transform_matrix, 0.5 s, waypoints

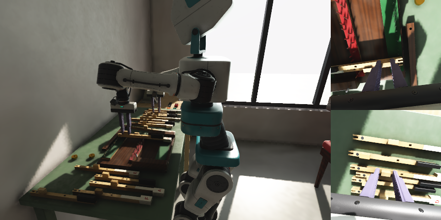R 382 -410 38, 0 0 -100, -100 -2 0, 36. L 442 35 75, -1 0 -100, 100 2 -1, 25. Base. Camera 47 871 525, 19 -92 -34, -98 -20 -1
right matrix: 0.015 -1.000 -0.003 0.382 -1.000 -0.015 -0.003 -0.410 0.003 0.003 -1.000 0.038; gripper: 0.036
left matrix: -0.024 1.000 -0.006 0.442 1.000 0.024 0.004 0.035 0.004 -0.006 -1.000 0.075; gripper: 0.025
base: 0.000 0.000 0.000

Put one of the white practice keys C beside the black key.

right matrix: 0.016 -1.000 -0.001 0.382 -1.000 -0.016 -0.003 -0.410 0.003 0.001 -1.000 0.033; gripper: 0.019
left matrix: -0.024 1.000 -0.006 0.441 1.000 0.024 0.002 0.036 0.002 -0.006 -1.000 0.061; gripper: 0.036
